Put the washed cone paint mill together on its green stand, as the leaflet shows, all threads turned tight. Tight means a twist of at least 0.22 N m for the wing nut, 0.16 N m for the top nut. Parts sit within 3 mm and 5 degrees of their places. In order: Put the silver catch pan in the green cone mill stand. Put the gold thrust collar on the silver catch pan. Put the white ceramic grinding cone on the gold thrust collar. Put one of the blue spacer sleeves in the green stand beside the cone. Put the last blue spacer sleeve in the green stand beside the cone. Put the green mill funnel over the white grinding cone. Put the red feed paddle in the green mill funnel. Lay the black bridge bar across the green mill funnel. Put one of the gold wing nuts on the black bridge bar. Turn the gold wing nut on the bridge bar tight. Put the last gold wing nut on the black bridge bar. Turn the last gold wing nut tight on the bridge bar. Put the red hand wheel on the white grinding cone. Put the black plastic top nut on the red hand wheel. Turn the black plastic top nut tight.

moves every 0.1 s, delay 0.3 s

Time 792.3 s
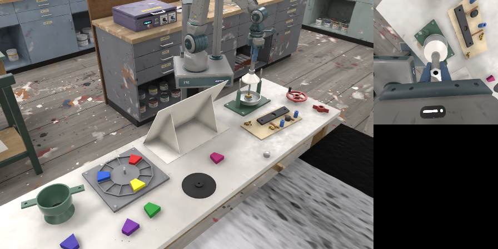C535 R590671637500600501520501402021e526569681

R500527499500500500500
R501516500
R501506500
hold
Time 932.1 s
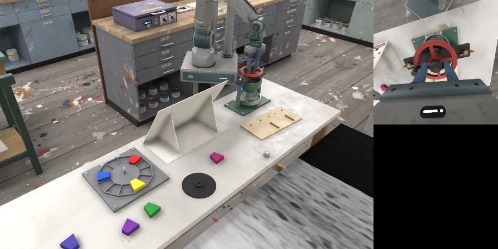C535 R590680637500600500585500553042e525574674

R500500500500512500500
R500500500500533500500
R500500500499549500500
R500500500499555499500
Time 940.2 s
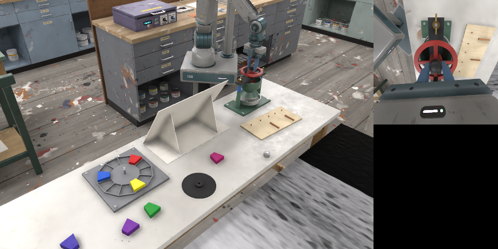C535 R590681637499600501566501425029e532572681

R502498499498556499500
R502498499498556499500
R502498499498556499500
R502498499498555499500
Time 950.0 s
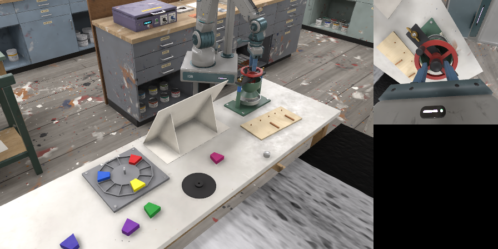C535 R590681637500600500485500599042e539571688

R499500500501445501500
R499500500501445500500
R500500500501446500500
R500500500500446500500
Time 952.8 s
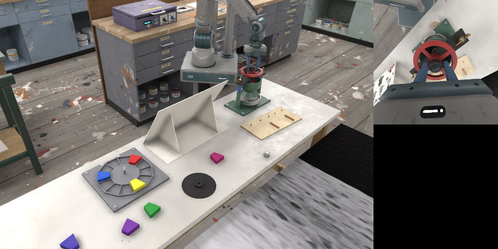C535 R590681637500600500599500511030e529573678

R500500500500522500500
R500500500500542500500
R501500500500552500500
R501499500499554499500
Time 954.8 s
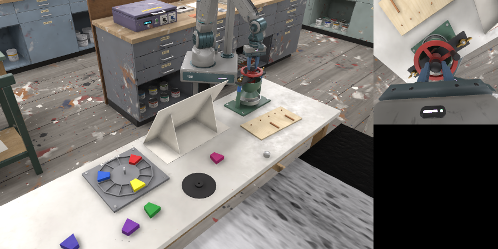C535 R590682637500600500401500489029e537571686

R501498499499554499500
R500498499499554499500
R500498499499554500500
R500498499499551500500
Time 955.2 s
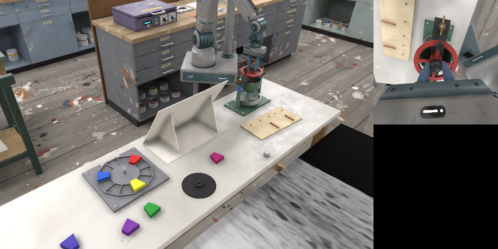C535 R590682637500600501422499563029e538571687

R500498499499534499500
R501499499499515499500
hold
R500499499
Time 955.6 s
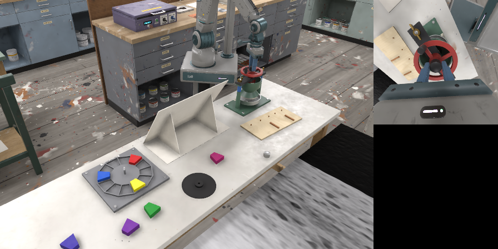C535 R590682637499600501476499597030e539571687

hold
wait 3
R500499499500501500514
hold
hold
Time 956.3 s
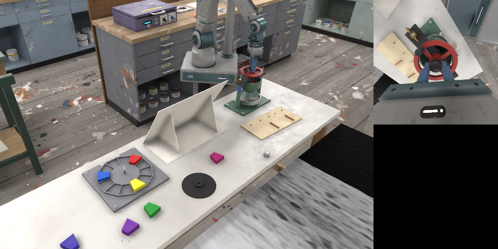C535 R590682637500600500488500599030e539571688

hold
hold
hold
R498489502
R496476505500500500540
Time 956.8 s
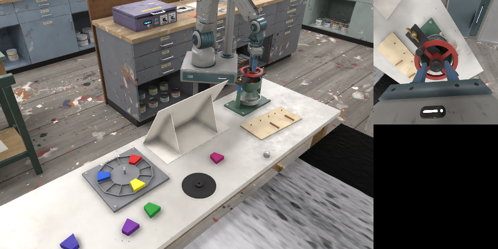C535 R590681637500600500489500599044e539571688

R491466511499500500540
R486462516500500500540
R483460519500500500510
R483461519
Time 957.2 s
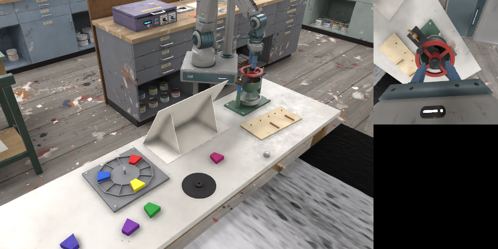C535 R589675638500600500489500599065e537570691

R486467516
R489474513
R492482508
R495489505
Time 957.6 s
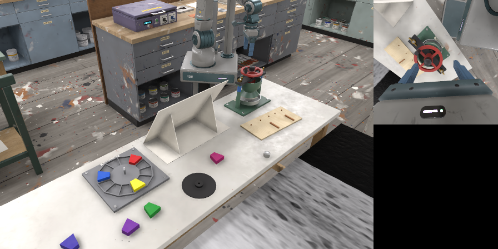C535 R582659646500600499489501599090e529568707

R497495502
hold
hold
hold
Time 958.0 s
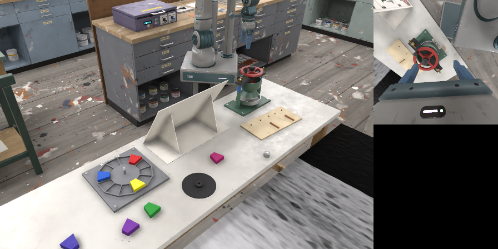C535 R579652649500600500489500599090e525568714

hold
hold
hold
hold
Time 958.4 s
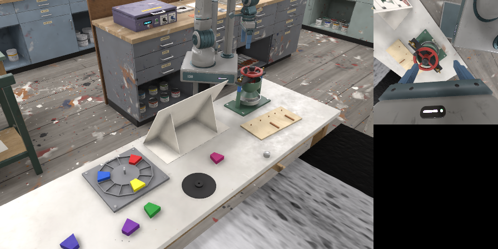C535 R579652649500600500489500599090e525568715

hold
hold
hold
hold
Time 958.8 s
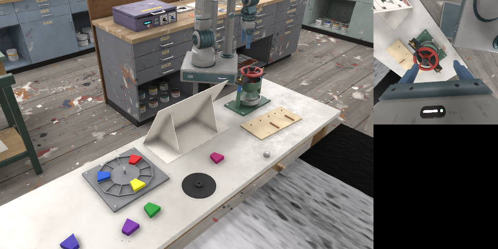C535 R579652649500600500489500599090e525568715

done
